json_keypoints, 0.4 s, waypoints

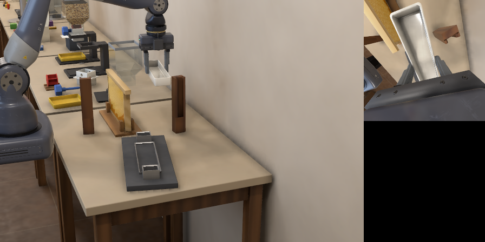R 544 24 254, 0 1 -100, 100 -9 0, 56. Base. Camera 34 -1810 777, 29 89 -35, 95 -31 -1
{"arm": {"points": [543.9, 23.6, 373.6, 506.1, 28.0, 253.6, 581.4, 20.9, 253.5]}, "base": [0.0, 0.0, 0.000]}

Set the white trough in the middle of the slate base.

{"arm": {"points": [474.8, -118.1, 321.6, 442.4, -113.3, 201.5, 507.6, -123.1, 201.7]}, "base": [0.1, 0.2, -0.001]}
